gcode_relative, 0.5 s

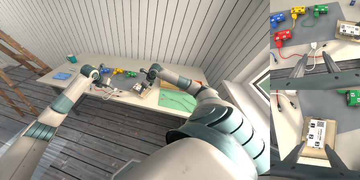R 554 -431 830, 29 9 -95, 29 -96 -1, 76. L 677 -178 912, 32 -38 -87, -77 -64 0, 56. Camera 123 -49 1411, 58 -40 -71, -56 -83 0

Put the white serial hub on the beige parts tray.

T1 G91 G1 X-53.3 Y-6.9 Z70.6 A-0.4 B0.2 C-0.1 S88.3
